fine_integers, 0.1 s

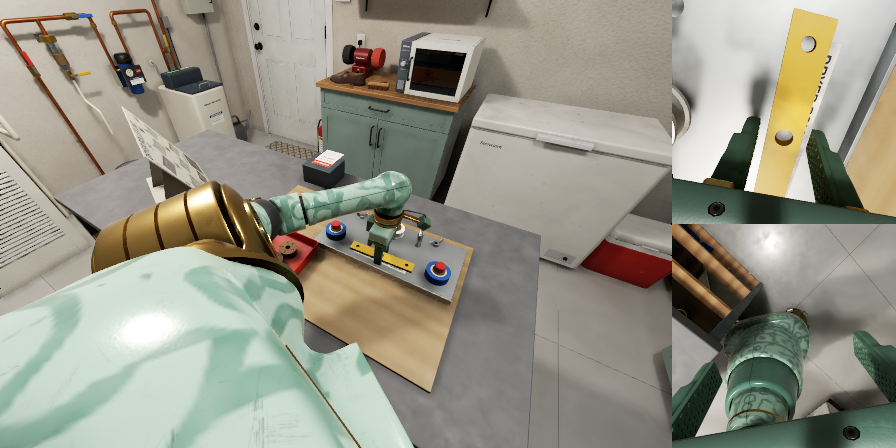R 374 -172 163, 0 0 -100, 0 -100 0, 110. L 404 449 30, 0 -1 -100, -82 -57 1, 40. Base. Head 64 42. Camera 85 75 575, 32 66 -68, 90 -44 0
37418,-17159,16338,-31413,3,15,11000,40399,44927,2991,27782,-14488,57,4000,0,0,0,11147,7410

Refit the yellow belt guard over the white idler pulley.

37406,-17155,16338,-31413,4,10,11000,40391,44937,2984,27828,-14396,159,596,2,-2,0,11143,7409
